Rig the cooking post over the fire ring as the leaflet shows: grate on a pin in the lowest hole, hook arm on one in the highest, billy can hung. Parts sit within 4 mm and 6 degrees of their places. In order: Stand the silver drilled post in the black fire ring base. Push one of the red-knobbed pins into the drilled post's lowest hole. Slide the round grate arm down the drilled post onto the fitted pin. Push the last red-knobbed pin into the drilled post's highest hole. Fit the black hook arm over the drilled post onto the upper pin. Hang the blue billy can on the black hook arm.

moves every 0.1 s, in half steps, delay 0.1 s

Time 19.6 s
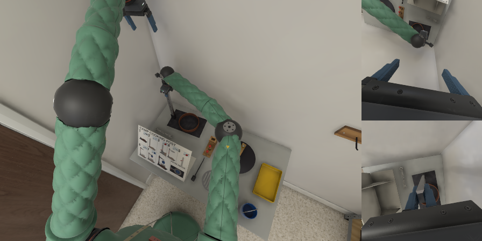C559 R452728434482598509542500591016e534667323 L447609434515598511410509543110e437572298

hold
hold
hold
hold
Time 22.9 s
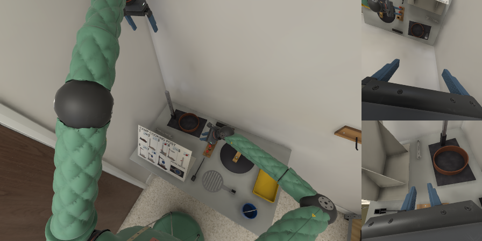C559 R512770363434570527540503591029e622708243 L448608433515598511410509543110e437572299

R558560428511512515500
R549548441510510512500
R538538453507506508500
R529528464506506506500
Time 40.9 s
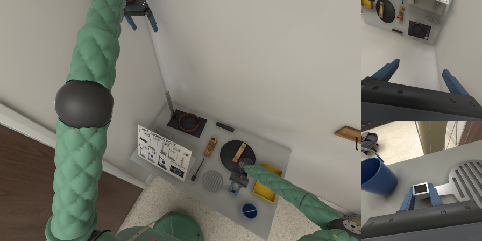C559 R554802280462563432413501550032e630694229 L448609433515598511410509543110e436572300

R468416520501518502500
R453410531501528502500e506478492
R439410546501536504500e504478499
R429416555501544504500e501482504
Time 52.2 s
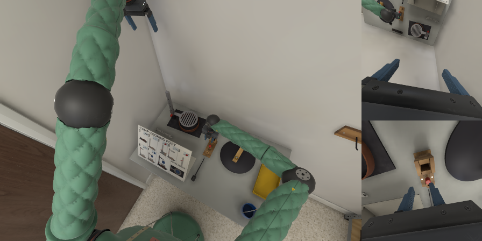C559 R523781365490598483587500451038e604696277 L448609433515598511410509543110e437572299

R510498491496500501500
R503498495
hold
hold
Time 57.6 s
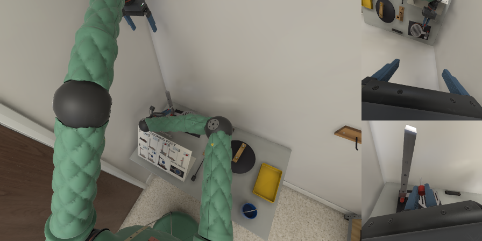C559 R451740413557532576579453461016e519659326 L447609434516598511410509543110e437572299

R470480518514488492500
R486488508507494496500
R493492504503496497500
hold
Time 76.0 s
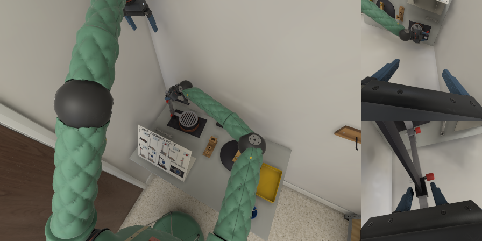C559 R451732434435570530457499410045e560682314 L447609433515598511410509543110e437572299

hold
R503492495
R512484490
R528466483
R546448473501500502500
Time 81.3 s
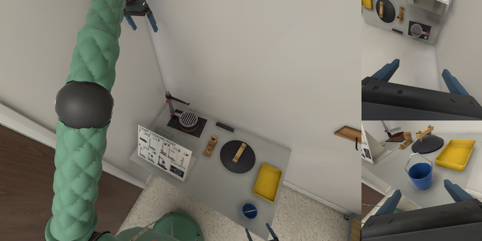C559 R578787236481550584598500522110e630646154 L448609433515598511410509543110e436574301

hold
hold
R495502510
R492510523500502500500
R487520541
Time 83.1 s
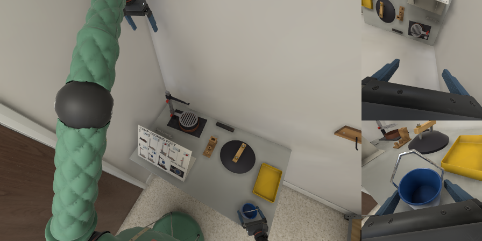C559 R572799257483550585598500520110e633670158 L448609433515598511410509543110e436573301

R499496498500500500460
R498496499500500500460
R498496499500500500490
R498496499500500500490
R498496499500500500490
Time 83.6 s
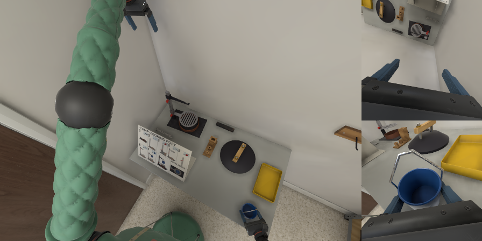C559 R572799258483550585598500520082e633670158 L448609433515598511410509543110e436573301

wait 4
R498488499
R498476501
R492456509502496499500
R482440522502490499500
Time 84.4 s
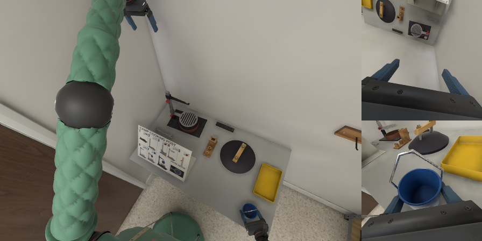C559 R573797258483550585598500520082e633666158 L448609433515598511410509543110e436573301

R466436548500482500500
R453442571500474500500
R442456591500468500500
R438468598500466500500
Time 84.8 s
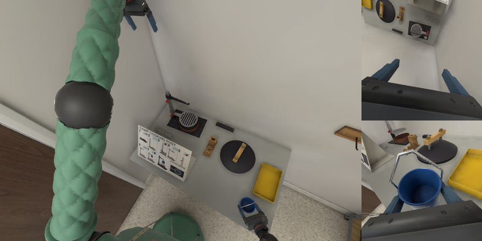C559 R567786267473550582595500532082e633663158 L447608433515598511410509543110e436573301

R436476605500464500500
R440478598502468501500
R456484570502478499500
R476490532
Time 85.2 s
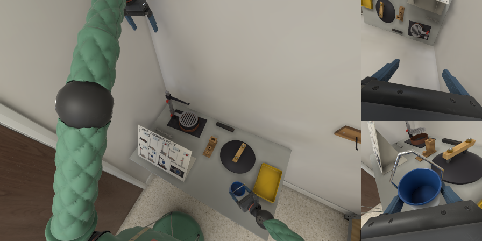C559 R554781290452549572583500555082e635680165 L448609434515598511410509543110e436573301

R483492513500496500500
R483492512
R483492513500496500500
R483494513e497534505 Le503518522
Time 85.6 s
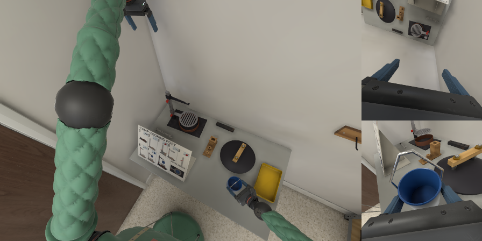C559 R552780293450550571581500558082e635682166 L448608433515598511410509543110e436573301

R487494512500496500500e496536501 Le504518522
R487496512
R487494512500496500500
R485490513502496499500
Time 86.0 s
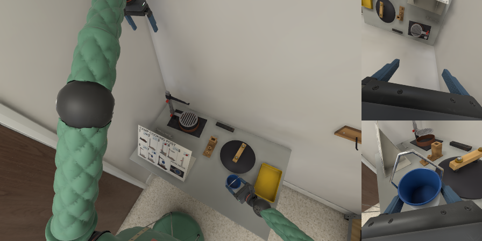C559 R551780296448550569580500560082e634685166 L448609434515598511410509543110e437573301

R485492513
R487494512500496500500
R487494512500496500500
R487494512
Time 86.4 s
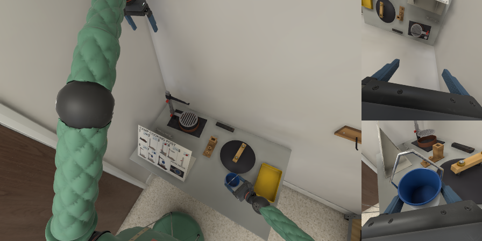C559 R549780299446550568578500563082e634689167 L448609433515598511410509543110e437573301

R488494514500498500500
R487492512500496500500
R487492512500496500500
R474488539500490500500
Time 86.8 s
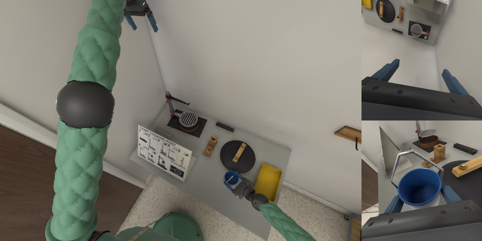C559 R548779301444550567577500564082e634692168 L448609433515598511410509543110e437573301

R456480576500482500500
R443474603499476498500e476634572
R443470607501476498500e470628586
R443470609502478499500
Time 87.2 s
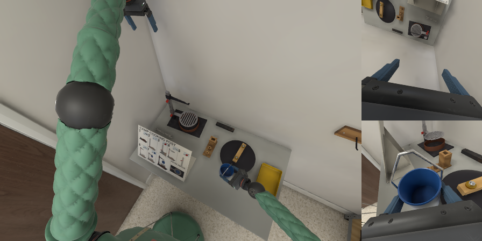C559 R540776318436550558567500574082e630715181 L448609433515598511410509543110e437574301

R445466609502482499500
R448468604500484500500
R447466606500484500500
R448466606500486500500
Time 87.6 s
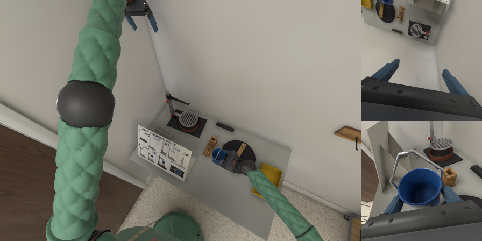C559 R529770340428550549556500583082e622732203 L448609434515598511410509543110e437573300

R447464608502488499500
R449466607502490499500
R449466607500492500500e447528627
R449466607500494500500e444518626
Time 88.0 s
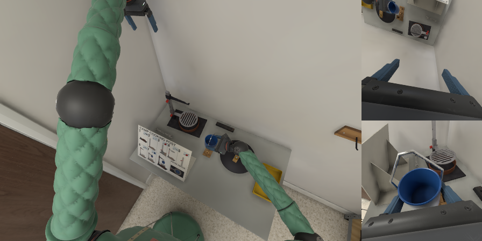C559 R519764363424550542549500587082e612740228 L448609434515598511410509543110e437573300

R450466609500494500500
R448468610
R450470605502498499500
R451472601501498498500
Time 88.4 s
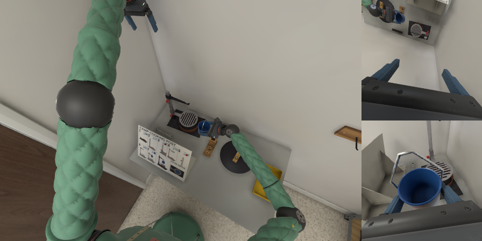C559 R509758386422550539545501589082e600742252 L448609434515598511410509543110e437573300

R454476596
R460478583500500500500
R468484566
R478488544502500499500
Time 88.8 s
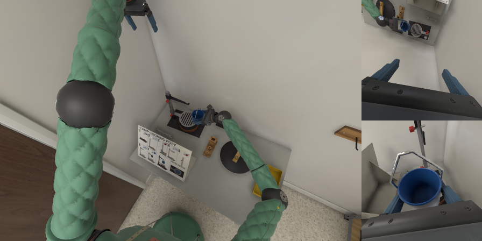C559 R501754404422550538544500590082e591741266 L448609434515598511410509543110e437572299

R484490530e469492541
R491490517
R493494511500500500500
hold
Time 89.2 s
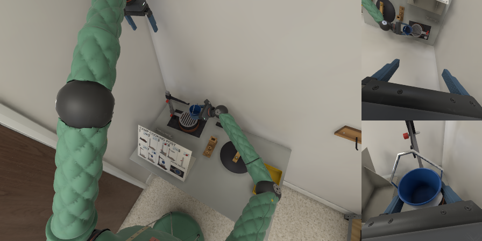C559 R497753412422550538543500590082e586739273 L448609433515598511410509543110e438572299

R496496501
hold
hold
hold
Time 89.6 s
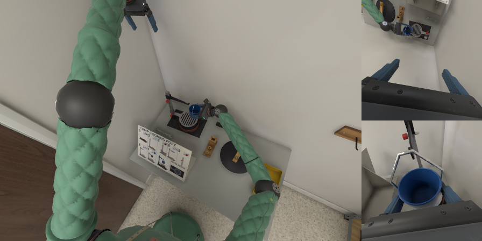C559 R497753413422550537543500590082e585739274 L448609433515598511410509543110e437572299

hold
hold
R499494496
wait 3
R490496501
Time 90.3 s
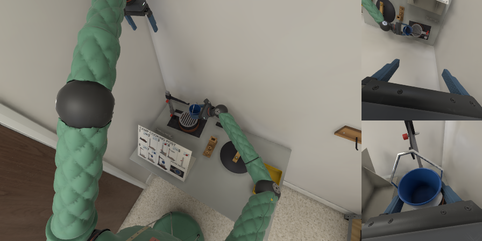C559 R497753412422550538543500590082e586739274 L448609433515598511410509543110e438572299

R481496506
R468498512
R459498517498500499500
R455496518
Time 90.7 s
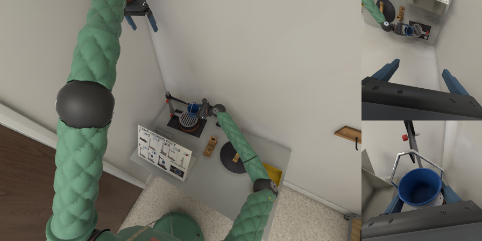C559 R493753414422550537543500590082e584739276 L448609433515598511410509543110e437572299

R457496517
R462500514
R474504510
R485510505
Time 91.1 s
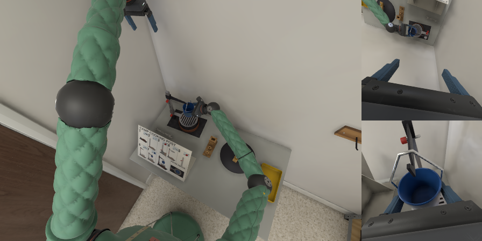C559 R485754418422551537543501590082e577739282 L448609433515598511410509543110e438572299

R492514500
R497518497
R498518499
R498514499
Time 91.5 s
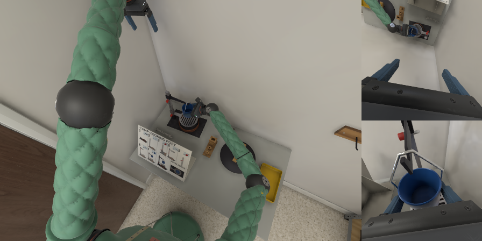C559 R484758418422551537543501590082e576741281 L448609433515598511410509543110e438572299

R498506499
R499502498
hold
hold
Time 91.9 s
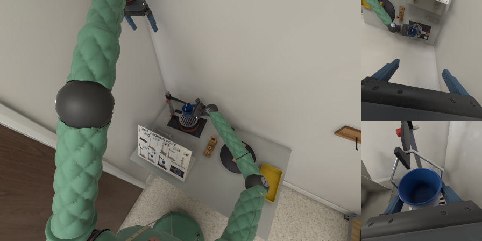C559 R484759419422550537543501590082e575741281 L448609433515598511410509543110e438572299

hold
hold
R498500499500500500528
hold
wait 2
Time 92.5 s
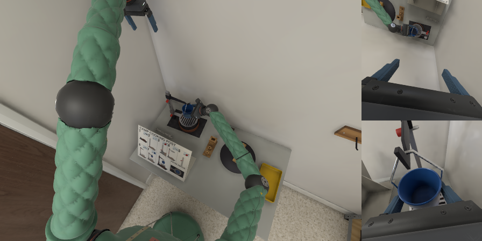C559 R484760419422550537543501590096e575742281 L448609433515598511410509543110e438573299

hold
hold
R499494496
R505492494
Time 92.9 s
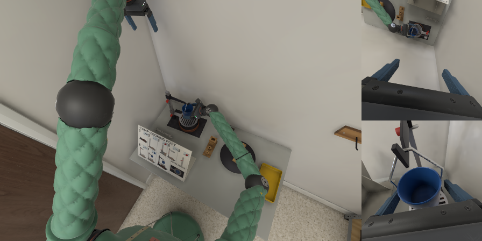C559 R484760419422550537543501590110e575742281 L448609433515598511410509543110e438572299

R512488492e501494504
R521482487e508492500
R530474482e515490493
R541468477
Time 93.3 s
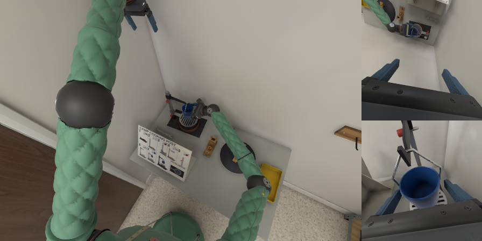C559 R487758417422550537543501590110e578740280 L448609433515598511410509543110e438573299

R553462474
R558458470
R556458471
R549462475
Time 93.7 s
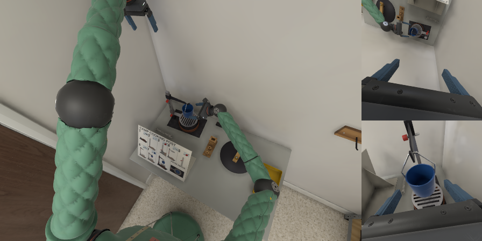C559 R497751412422551537543501590110e586738274 L448609433515598511410509543110e438572299

R536470481
R523480487
R508488491
R503494495
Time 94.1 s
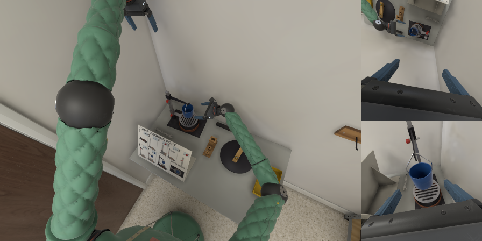C559 R506745408422550537543501590110e592735270 L448609433515598511410509543110e437572299

R499496498
hold
hold
hold
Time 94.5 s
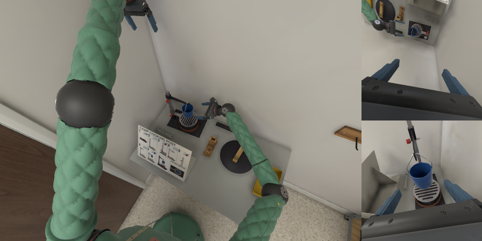C559 R506745408422550537543501590110e592735270 L448609433515598511410509543110e437572299

hold
hold
hold
hold
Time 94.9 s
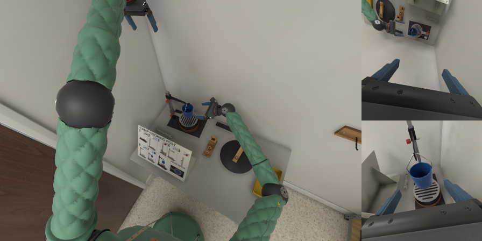C559 R506745408422550537543501590110e592735270 L448609433515598511410509543110e438572299

hold
hold
hold
hold
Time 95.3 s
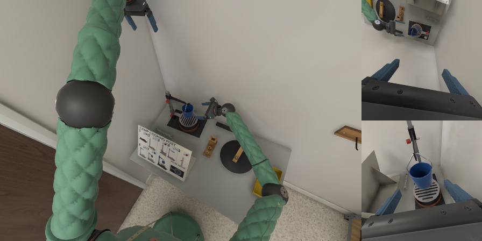C559 R506745408422550537543501590110e592735270 L448609433515598511410509543110e437572299

done
